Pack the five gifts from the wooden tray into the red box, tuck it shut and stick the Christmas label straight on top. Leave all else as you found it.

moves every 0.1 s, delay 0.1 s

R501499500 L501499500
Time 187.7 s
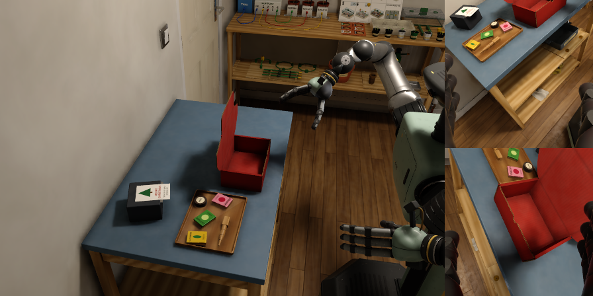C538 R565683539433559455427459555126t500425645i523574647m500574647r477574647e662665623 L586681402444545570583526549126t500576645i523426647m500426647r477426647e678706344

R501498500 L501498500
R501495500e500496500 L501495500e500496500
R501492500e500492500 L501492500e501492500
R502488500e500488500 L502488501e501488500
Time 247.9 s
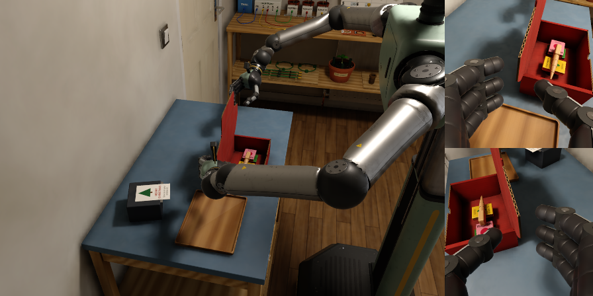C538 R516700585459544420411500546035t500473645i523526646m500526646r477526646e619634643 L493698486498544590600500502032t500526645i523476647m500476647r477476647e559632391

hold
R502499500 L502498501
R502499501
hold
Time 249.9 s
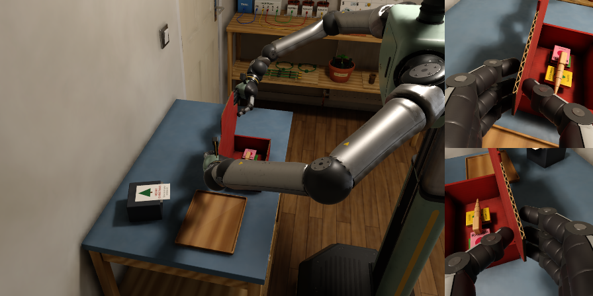C538 R512706574459544420411500546006t500486645i523509647m500510647r477510647e613638639 L493704500498544590600500502002t500512646i523493647m500493647r477491648e555636398

R509499497501513500500t500504500i500495500m500495500r500499500 L510500499500488500500t500476487i500510494m500510494r500515493
R511499495501516500500t500499500i500499500m500499500r500499499 L513499499500484501500t500469481i500513493m500514492r500519491
R511499493500517501500t500510495i500495497m500495497r500492496 L514499500500482501500t500471482r500519491
R510499492499518501500t500521488i500490494m500489494r500485493 L513499501500482500500m500515493
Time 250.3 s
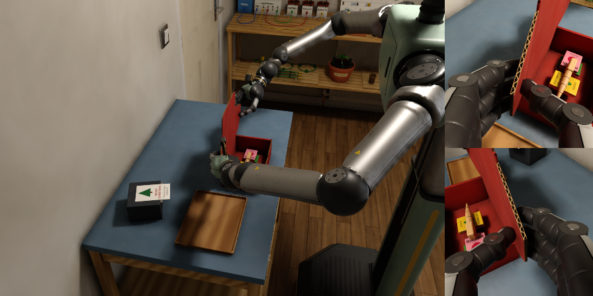C538 R515707573444545430422500563001t500488645i523505647m500507647r477509647e622640642 L497704500480544587597501522000t500508644i523496645m500494646r477492647e561638391

R510500491499519500500t500528482i500486492m500484491r500481491 L512499503500482500500t500473483
R508499490500519500500t500526483m500485492 L512499505501481500500i500513493m500515492r500520490
R508499489500518501500t500525485 L513499507501481500500
R507499487499518501500 L513499509501482501500e502510503
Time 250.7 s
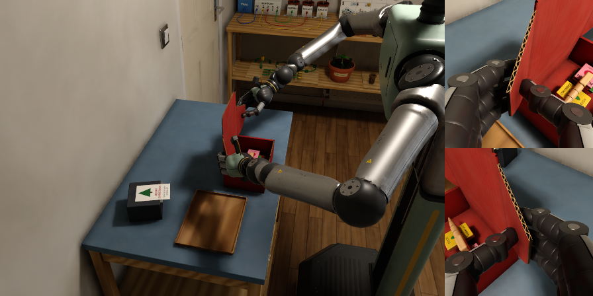C538 R518707571427545449443499582000t500491642i523503645m500506646r477508646e631642644 L501704500456544578587500549000t500508644i523495645m500494646r477492647e568640386

R505499485499518501500 L512499511501482501500e499513507
R504499484499518501500e494518491 L511499513501482501500
R503499484499518501500e491522488 L511499513501482501500i500516492r500517492
R502498484499518501500e489527484 L510498514500483500500
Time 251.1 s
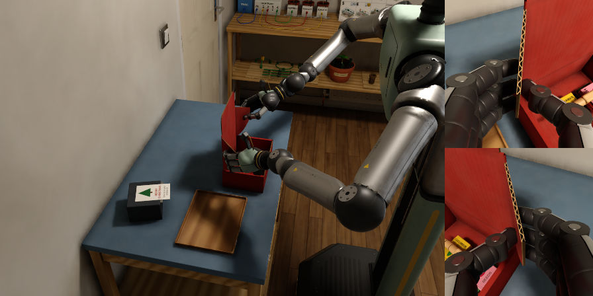C538 R521707567415544471468499595000t500491643i523505645m500506645r477506646e633647642 L504704503436544563570501571000t500508644i523493646m500494645r477494646e569645387

R501498484499518501500i500485492r500485493e486532479 L510498515500483500500
R500498484500518501500e483536474 L509498516501482501500i500517491m500515493r500515493
R500499484500517501500i500483491r500487494e480538468 L508499515500483501500
R499499485500516501500e478536465 L507498515500485501500
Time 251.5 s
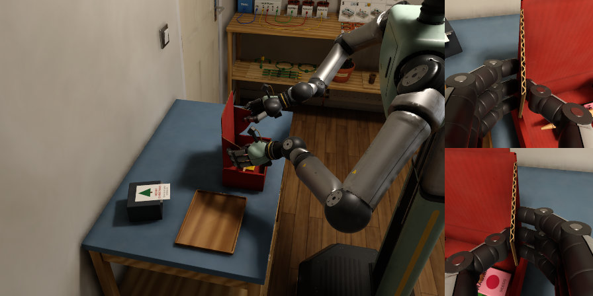C538 R521706563410544496495500600000t500490643i523506646m500505645r477504645e628660634 L507704506421544543548500588000t500508644i523493646m500494645r477495645e568657396

R498499488500513501500 L505498513500488501500
R499500490500508500500i500482491r500489495 L504499510500492501500
R500500492501504500500 L503498508500496501500i500519491r500513494
hold
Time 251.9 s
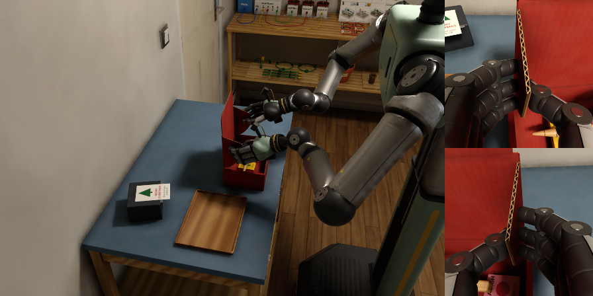C538 R521706560411545511513501599000t500490643i523507646m500505645r477504645e621672622 L508705509415544529532499595000t500509644i523492646m500494645r477496645e566668411

hold
hold
R502501495501498504500 L504499505500502504500
R505503494502497507500 L507501505501501507500
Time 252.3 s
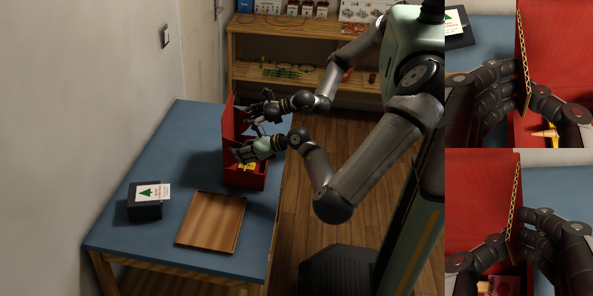C538 R521706560411544512514500599000t500490643i523507646m500505645r477504645e620673620 L508705509415544528531500595000t500509644i523492646m500494645r477496645e566670413

R507506494503497510500 L510503505503501511500e513518512
R508508494504497513500t500526484i500481490m500486494r500490496 L511505505503501514500e522524510
R509510494505498515500 L511507504503501516500i500520490m500514493r500512495e526525509
R509512494505498516500 L511508503503501517500e526521507
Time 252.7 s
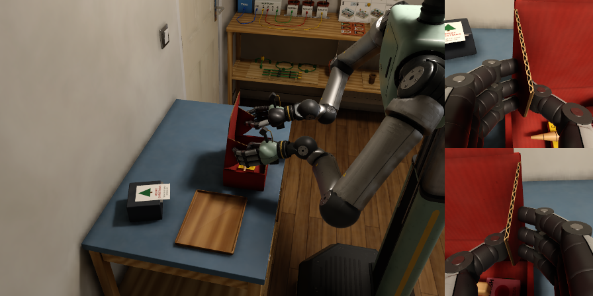C538 R524709559405528512512499599000t500490643i523507646m500505645r477504645e623676618 L511707509408528528529501596000t500509644i523492646m500494645r477496645e572677417

R508513495505498516500e516517483 L510509502504502517500e526519506
R508514496505499517500e520520480 L510510501504502517500e526518506
R508514497505499515500e517518480 L509510500503501516500e524516508
R507513498504499514500e515515481 L507509499503501515500e523514509
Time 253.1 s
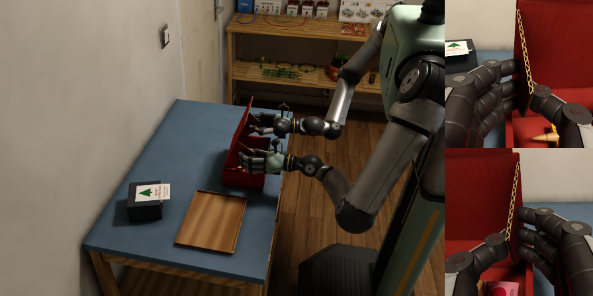C538 R528713559401503513513497599000t500490643i523506645m500505645r477504645e630684611 L515711507404504528529503596000t500509644i523492645m500494645r477496646e583685419

R505511499504499511500e512511483 L505507500502501512500e518510508
R503508499503499508500e508508487 L504504500501501509500e512507507
R502504498502499504500 L502501501e506504504
L502500502500501503500
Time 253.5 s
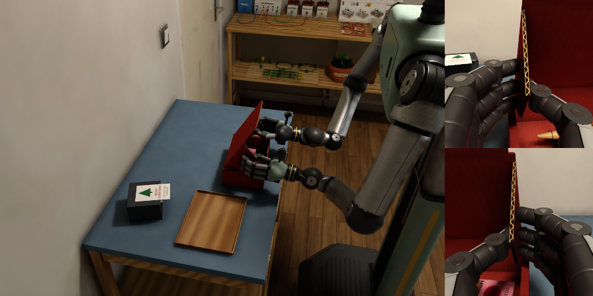C538 R530716559401489513513495599000t500490643i523506645m500505645r477504645e635689604 L517714506405490528528505596000t500509644i523494645m500494645r477495646e591690422

R500501497 L501498503
L501498503500501501500
Rt500520489i500486494m500490496r500492497
Rt500507497i500495498m500496499r500497499
R501501497t500499500i500501500m500501500r500501500e505502497
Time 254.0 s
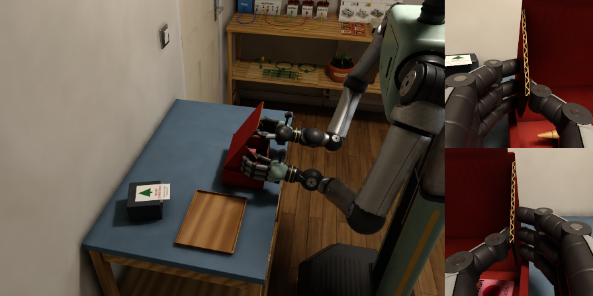C538 R530716559401488513513495599000t500490643i523506645m500505646r477505646e636689604 L517714506405489529528505596000t500509644i523494645m500494645r477495646e592690423

Re508503497
R502501497
Rt500499499i500500499m500500499r500501499e506502497
R503499498t500497499i500502499m500502499r500503499
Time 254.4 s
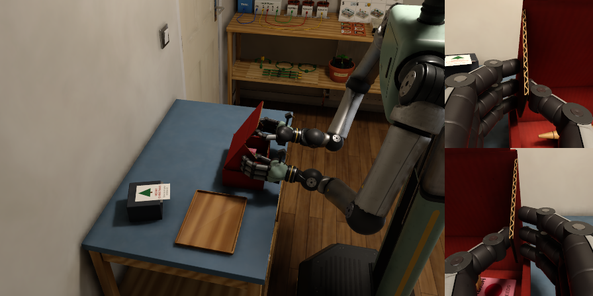C538 R531716559401489512513495599002t500488644i523508646m500507646r477507646e638690603 L517714506405489529528505596000t500509644i523494645m500494645r477495646e592690423

R511500497499497498500t500492500i500508500m500509500r500510500e515498506
R520501497498494495500t500488501i500513500m500515500r500516500e521492517
R529498499497490493500t500487501i500517500m500519500r500517500e522482531
R533493503498488491500t500486501i500514501m500517500r500515500e520471544
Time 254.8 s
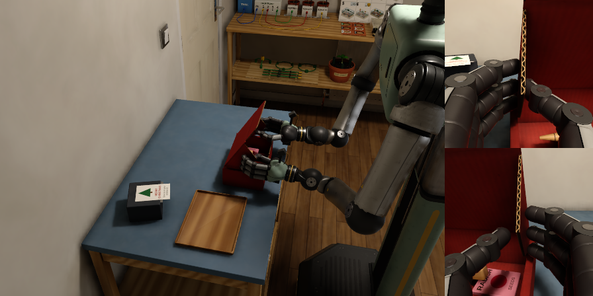C538 R537717558400494506506496600021t500480644i523518646m500518646r477518646e644689606 L517714506405489529529506596000t500509644i523494645m500494645r477495646e592690423

R524479515502487491500t500487501i500511501r500511501
R513463527507486492500t500487501i500510501m500508501r500510501
R507455532509485493500t500487500i500510500m500508500r500510500
R505456531510485493500t500487500i500511500m500510500r500511500
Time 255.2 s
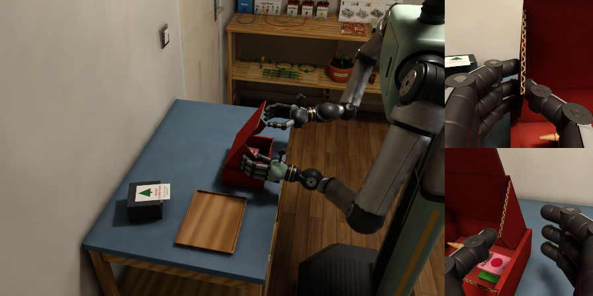C538 R545706566401508487486492599050t500465645i523533647m500533646r477533647e651671628 L517714507405488529529506596000t500509644i523494645m500494645r477495646e592690423

R500457525510485493500i500509500m500509500r500509500 Lm500513494
R492459518510485493500t500495500
R481461510510485492500
R471463503510485492500
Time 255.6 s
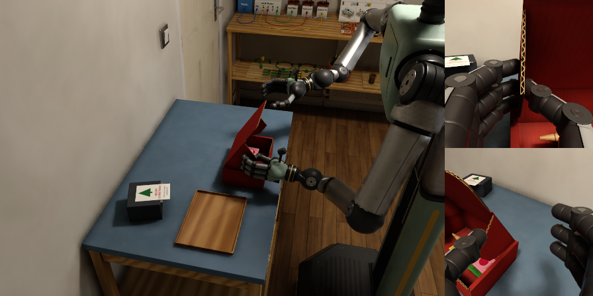C538 R543689576408522468463481591069t500456645i523542647m500542646r477542646e655639646 L517713507405488529529506596000t500509644i523494645m500494645r477495646e592690423

R465467497510485492500
R462469494510486492500
R463473488510486492500
R468478481510485492500e453506497
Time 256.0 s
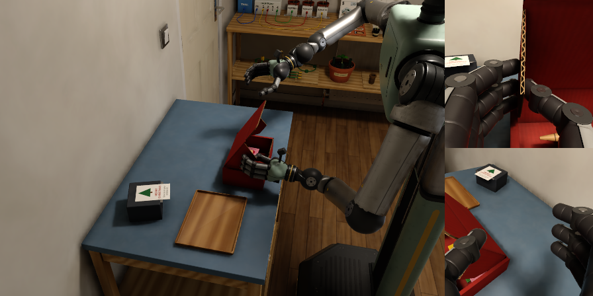C538 R527675574420537453443474578070t500455645i523543647m500543646r477543646e649629649 L517714507405488529529506596000t500509644i523494645m500494645r477495646e592690423

R475485474510486491500
R480491467511486492500
R487499458511486492500
R491504453510486492500
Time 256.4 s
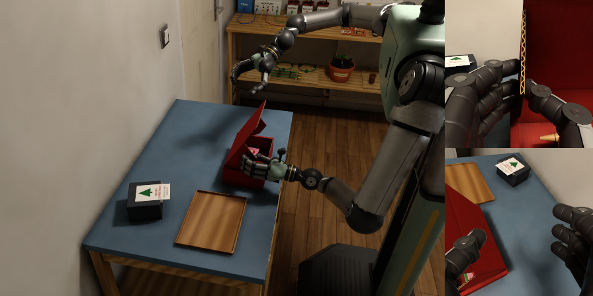C538 R516670561436553444424471559070t500455645i523543647m500543646r477543646e628632646 L517714507405489529529506596000t500509644i523494645m500494645r477495646e592690423

R494507450510486492500
R495508448510486492500e440495470
R495508446510486492500 L501499499
R496508449509487492500
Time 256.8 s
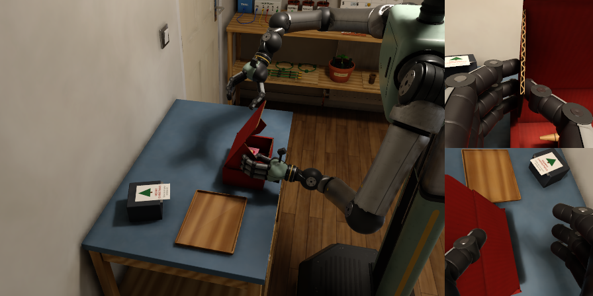C538 R514674539456568441411474537070t500455645i523543647m500543646r477543646e602633635 L517714507405489529529506596000t500509644i523494645m500494645r477495646e592690423

R501510457507489493500
R507513467506491494500
R513515481503495494500
R517517491500499494500
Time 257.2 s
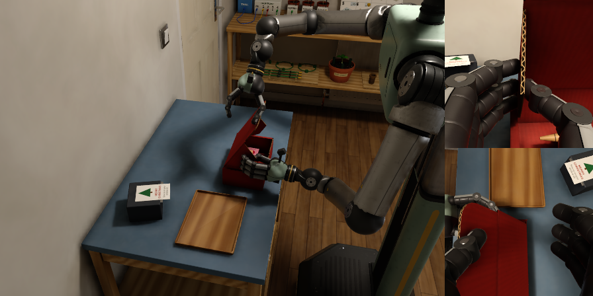C538 R515679522473577443404481520070t500456645i523543647m500543646r477543646e584631621 L517714507405489529529506596000t500509644i523494645m500494645r477495646e592690423

R516521497498500493500
R513526498498500492500
R508528499499500492500t500496500e500510496
R505529499499500492500t500495500e498509494
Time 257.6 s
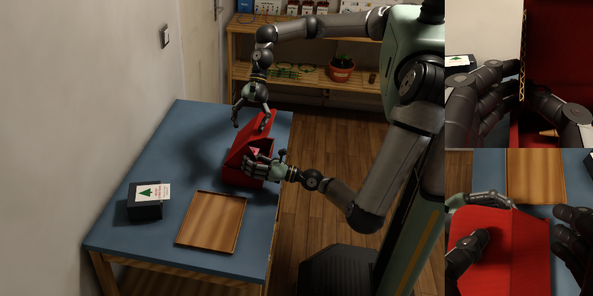C538 R521688520482578441402492520067t500459645i523543647m500543646r477543646e583634619 L518714507405488529529505596000t500509644i523494645m500494645r477495647e593690423

R502529500498500492500e497510492
R500529501498500492500t500494500 Lt500472482m500512495
R495527502498500492500
R490526503499500492500
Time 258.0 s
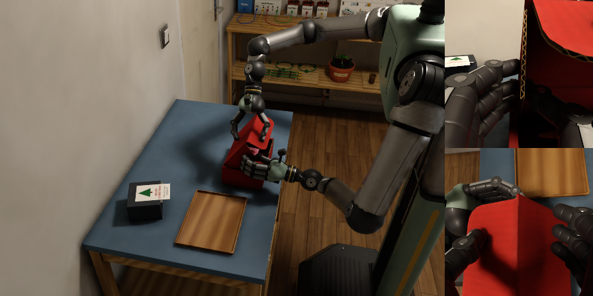C538 R521699520492578438402506520071t500454644i523543647m500543646r477543646e582638615 L517714507405488529529505596000t500509644i523494645m500494645r477495647e592690423

R487523503499501493500t500499501
R486518503499501494500
R492510502t500504500i500499500m500498500r500498500
Rt500510500i500497500m500496500r500496500
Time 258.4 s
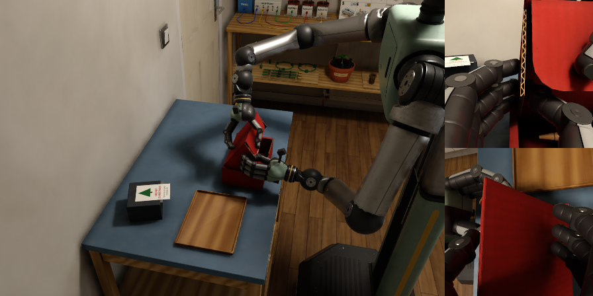C538 R516708521501578437403517519076t500449645i523543647m500543646r477543646e578640608 L517714507405488529529506596000t500509644i523494645m500494646r477495646e592690423

Rt500515500i500494500m500494500r500494500
Rt500515500m500495500r500494500
Rt500511500i500495500m500496500r500494500
Rt500506500m500497500r500493500
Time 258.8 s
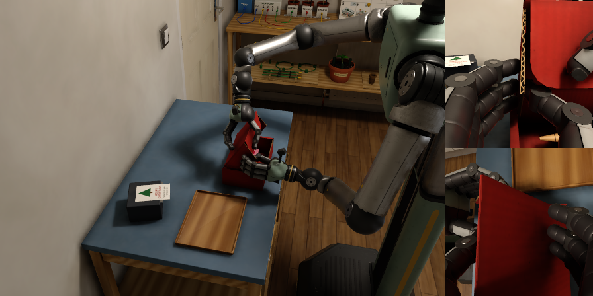C538 R516708522501578437403517519062t500459645i523538647m500538646r477541647e577640607 L517714507405488529529506596000t500509644i523494645m500494646r477495646e592690423

Rt500503500
Rt500502500m500499500r500495500
Rt500501500i500501500r500496500 Lt500480488i500513493m500509496r500509495
Rm500501500 L502499500t500494497i500504498m500503499r500503499
Rt500500499r500497500 L503499499t500501500i500499500m500499500r500500501e505502499
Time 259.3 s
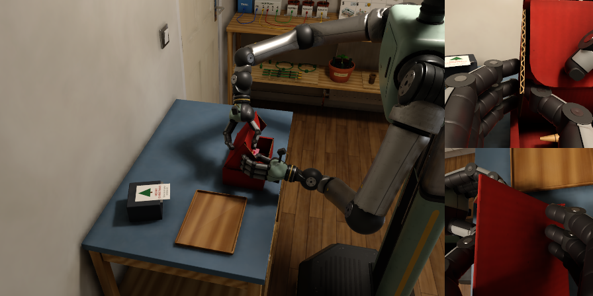C538 R515708522500578437403516520059t500459645i523536647m500536646r477540647e577640607 L517714507405489529529506596000t500509644i523494645m500494646r477495646e592690423

Lr500499500e508503498
Rt500501500m500501500 L503499500i500499500m500499500
Ri500501500 L503499500t500500499m500499500r500499500e507502499
L505500499t500503500i500497500m500497500r500497500e511502498
